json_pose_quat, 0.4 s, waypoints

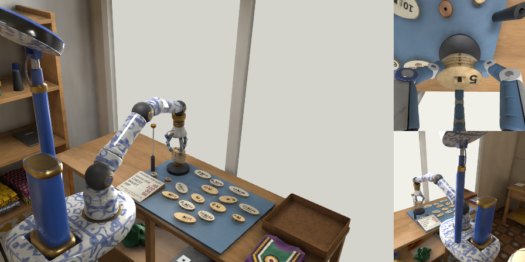R 653 111 990, 1 0 -100, 49 87 0, 60, tips 0 -37 146, 33 19 146, -33 19 146. Base. Camera -684 -1087 1960, 70 57 -43, 64 -77 4
{"arm": {"position": [0.653, 0.111, 0.990], "rotation": [0.004, 0.253, 0.967, 0.000], "gripper": 0.060, "thumb": [0.000, -0.037, 0.146], "index": [0.033, 0.019, 0.146], "middle": [-0.033, 0.019, 0.146]}, "base": [0.000, 0.000, 0.000]}

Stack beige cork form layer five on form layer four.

{"arm": {"position": [0.654, 0.111, 0.993], "gripper": 0.074, "thumb": [0.000, -0.045, 0.146], "index": [0.039, 0.022, 0.146], "middle": [-0.040, 0.023, 0.147]}}
